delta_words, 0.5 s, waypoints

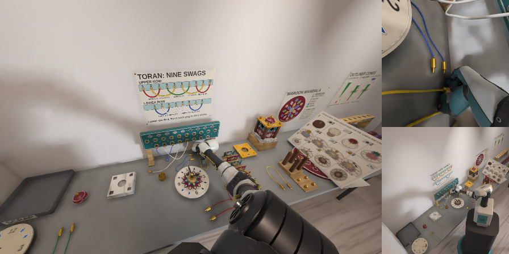R 59 719 670, 18 90 40, -91 0 42, 13, tips 18 27 106, 17 67 107, 7 43 75, -10 40 66, -21 39 60. Base. Head -45 35. Camera 717, 0 58 82, 100 0 0

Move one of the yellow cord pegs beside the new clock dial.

R left 1 down 1 away 2 close 7t500505500i501495500m500500500l500500500 B500500500
